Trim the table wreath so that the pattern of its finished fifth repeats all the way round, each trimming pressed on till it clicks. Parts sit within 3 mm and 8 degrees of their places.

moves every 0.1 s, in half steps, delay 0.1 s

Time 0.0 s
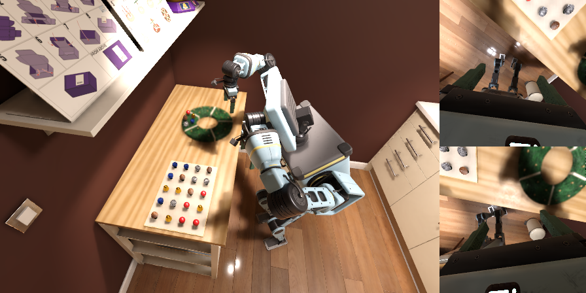C548 R519676487500600500476500597110e574638540 L538682398500600499475501597110e559648327

hold
R500494500e493502506 L500494500e492508502
R502478500e486500511 L502478500e481512506
R502462500500500502500e484488512 L502460502e480504510
R500452502e487474507 L500452502500500502500e483494514
R500452502e491466504 L500452500e486488513
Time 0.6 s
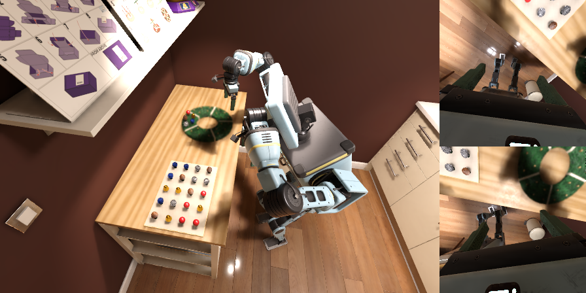C548 R520670487499600500476499597110e572637542 L538675398499600499475501597110e556649329

R500460500e493464504 L500460498e490488510
R498476498500500498500e493474504 L498478498500500498500e490496508
R496496499e492490502 Le489510506
Re496502501 L498504500
hold
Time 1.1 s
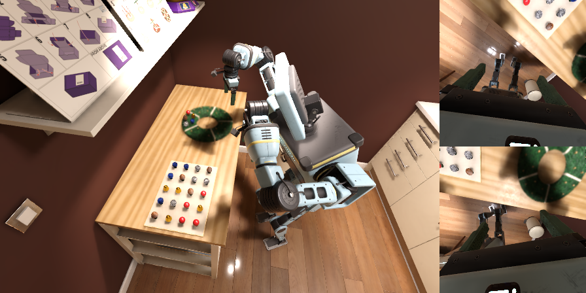C548 R519663487500600500476500597110e569630543 L538669398500600499475501597110e553648331

R502496500
hold
B501501500
B505505498
B511512496
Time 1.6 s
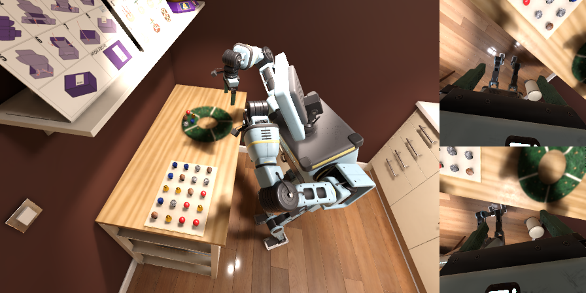C548 R519663487500600500476500597110e569630543 L538669398499600499475501597110e552649331

B517519493
B522525492
B527529490
B529532489
B531533488
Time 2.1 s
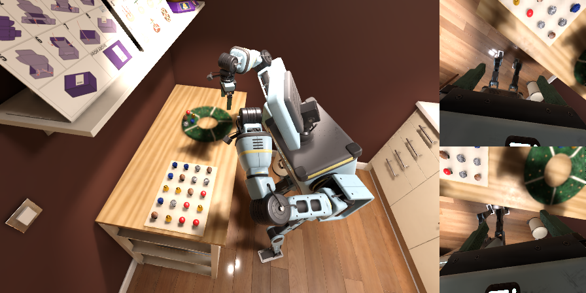C548 R513663476500600500479500598110e565630531 L529669386499600499478501598110e543649320

B530533489
B529532489
B525528491
B521523492
B516517494
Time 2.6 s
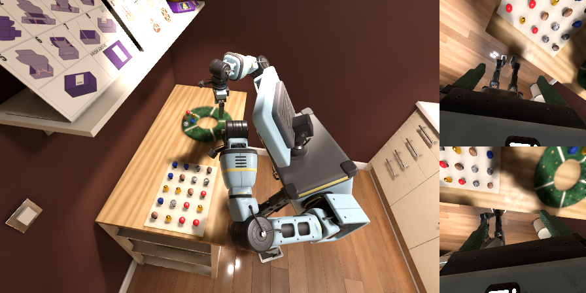C548 R504663460500600500483500598110e559630513 L517669369499600499482500598110e528649304

B510511496
hold
hold
hold
hold
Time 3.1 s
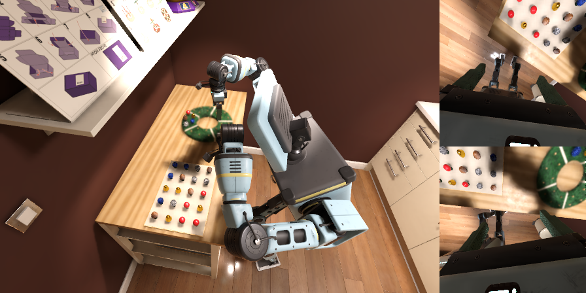C548 R503663457500600500483500599110e557630508 L514669366499600499483501599110e523649299

hold
hold
hold
hold
E497502
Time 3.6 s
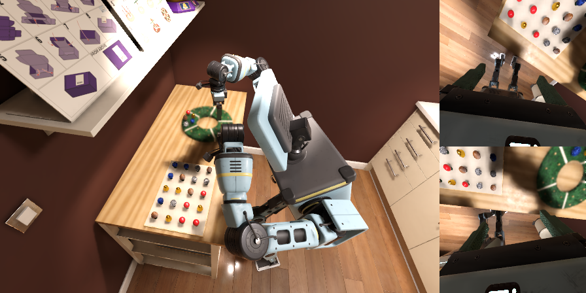C548 R503663457500600500483500599110e557630508 L514669366499600499483501599110e523649299

E484515
E467531
E458539
E467530
hold
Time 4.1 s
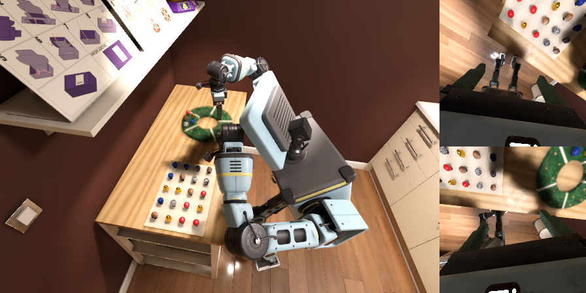C548 R503663457500600500483500599110e557630508 L514669366499600499483501599110e523649299

hold
hold
hold
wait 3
Le510480493
Le523456484
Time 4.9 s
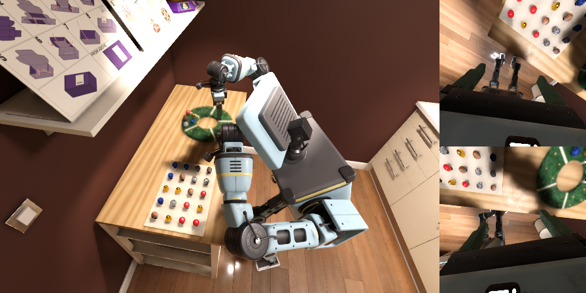C548 R503663457500600500483500599110e557630508 L514669366499600499483501599110e523649299

Le530446483
L500500500e531448485
Le532450489
R498502501500500500460 L499500498e533452490
R500512513501506502460 L504504480e531468476
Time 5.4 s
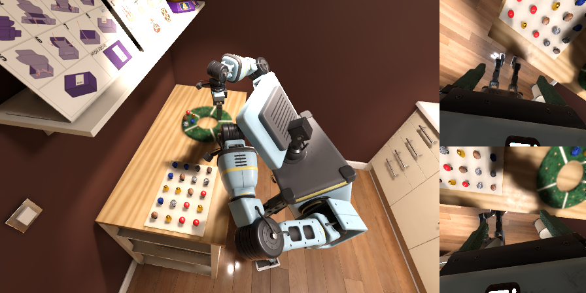C548 R503663457500600500483500599110e557630508 L514669366499600499483501599110e531636295

R500524531503514505460 L509510455e529486455
R500540549502524508461 L513520427e527508429
R500550563503530510500 L515524408e531522413
R499558570505532511500e533562540 L517528398e536532406
R498562572505532511500e543554532 L518530395e544538407
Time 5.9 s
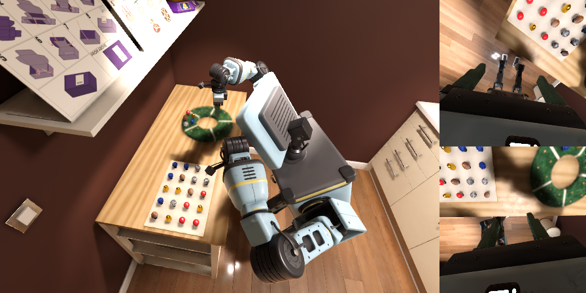C548 R502671467495600502500498600055e560640515 L517673352499600500483500599110e539634280

R500554563505530511500e538552528 L517524407
R499548552504524509500e520558523 L515520426
R498542546504522507500e514558520 L510516435
R496544542502520508500e522542514 L509516436
R495546540502520508500e537514507 L512518434
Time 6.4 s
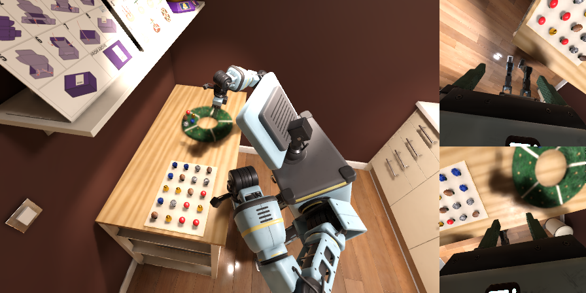C548 R502685483487599508525496597055e567656523 L521679329499600500483500599110e550643260

R496546542504522509500e547490501 L514518433
R495554545504524509500 L512520429
R491572549504526513500 L513522418
R484586546503528516500 L514522415
R481592529503524516500 L512518429
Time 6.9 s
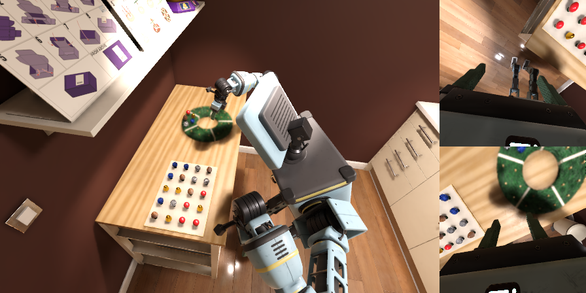C548 R500700495480597514546497589055e579655523 L524685310500600500483500599110e564652247

R474590506503514516500 L508512454
R469582477504504513500 L503506479498500501500
R468566458503496512500
R471544450502490508500
R474524443501484506500
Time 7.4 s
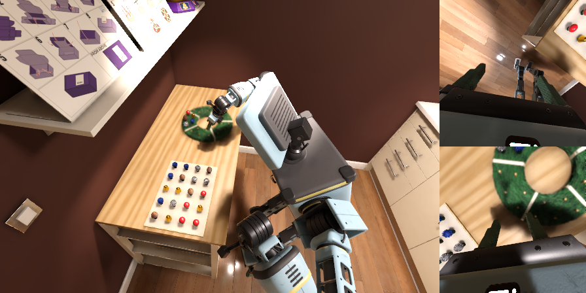C548 R493722494469593519554501584055e575658524 L527687299499600499483501599110e572658242

R475508430503480505500
R472500416502474504500
R468498402501470502500
R467500396503468501500
R469500395503466501500e403602465
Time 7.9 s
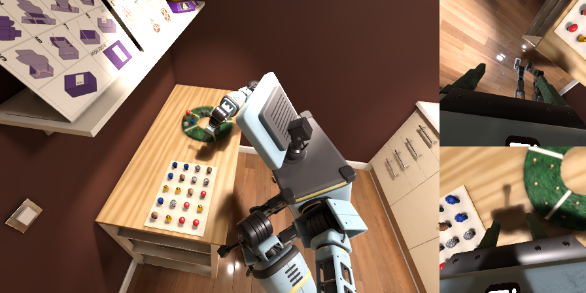C548 R486725474462591513536502593055e558675524 L527687299499600499483501599110e572658242

R470500394501464502500e408584454
R473506395503466501500e410570444
R475516399502466499500e418562438
R476526405502468499500
R480534418500474500500
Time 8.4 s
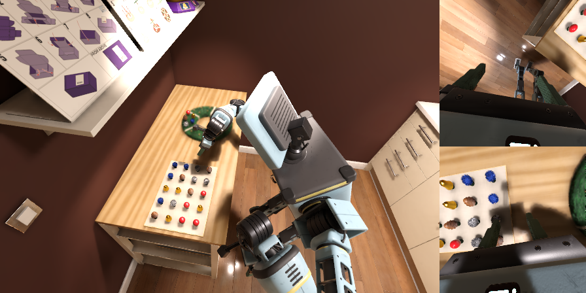C548 R478727445459591502505500600055e533698511 L527687299499600499483501599110e572657242

R486534440500480500500
R493526463500486500500
R497512484
hold
R500500500
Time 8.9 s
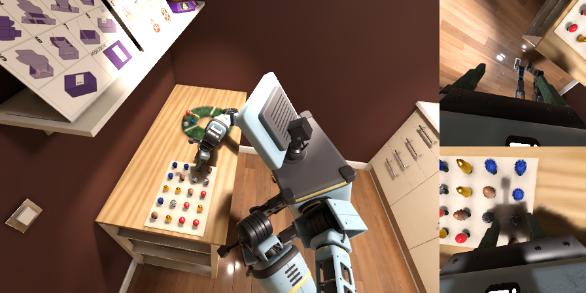C548 R475734431460591496489500599055e525705502 L527687299499600499483501599110e572658242

hold
R501508502
R504528505
R505548506
R504560505
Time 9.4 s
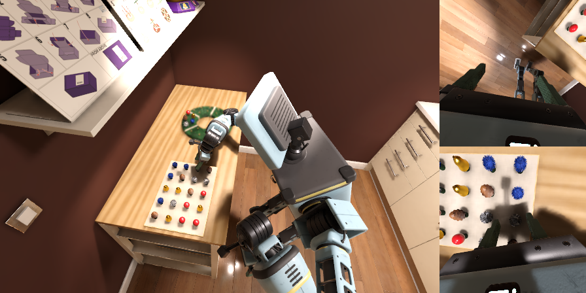C548 R476738432460591495489500599055e527706502 L527687299499600499483501599110e572658242

R503560501
R500544500
R500526500500500500460
R500510500500500500460
R501504502500500500460
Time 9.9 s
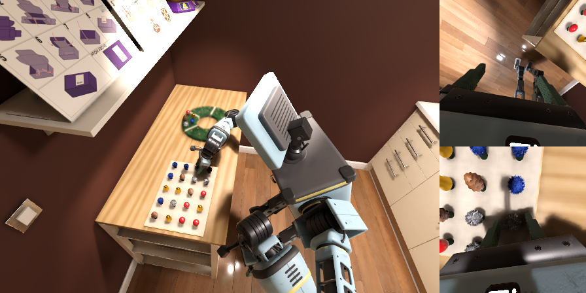C548 R476749432460591495489500599044e530710503 L527687299499600499483501599110e572658242

R500502500500500500463
hold
hold
R500492500
R500468500
R500440504
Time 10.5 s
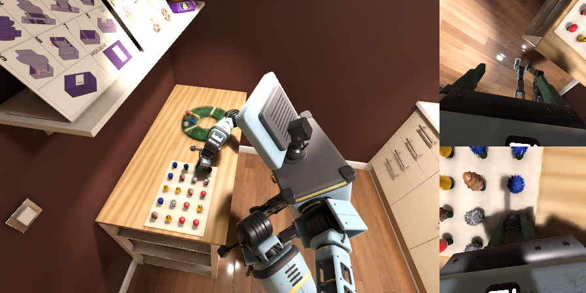C548 R476749432460591495489500599030e530710504 L527687299499600499483501599110e572658242

R499416512500502500500
R497410526500506500500
R495424545500510500500
R492448566500512500500
R488472588500516500500
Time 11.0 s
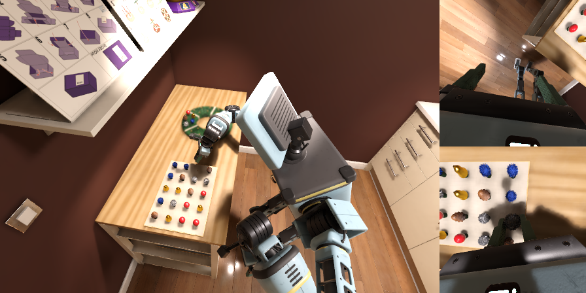C548 R475729438459591497493500600030e529701506 L526687299499600499483501599110e572658242

R486490603500520500500
R485498610500522500500
R486500612500522500500
R487500614500522500500
R487500614500522500500
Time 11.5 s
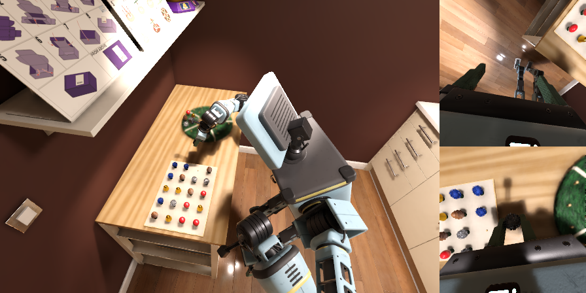C548 R472726465459591505511500599030e544689519 L527687299499600499483501599110e572658242

R486500612500522500500
R486500612500522500500
R486502612500522500500
R486502612500522500500
R486500612500522500500
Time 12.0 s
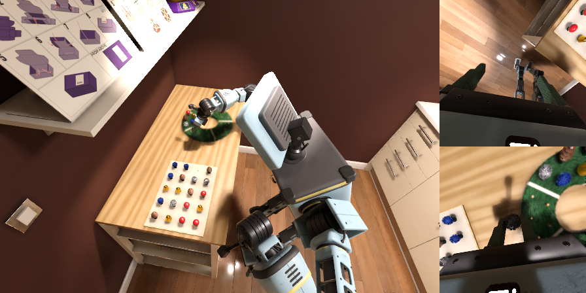C548 R468726496461591513531500595030e557676524 L527687299499600499483501599110e572658242

R486500612500522500500
R486500612500522500500
R486500612500522500500
R486500612500522500500
R485500610500522500500
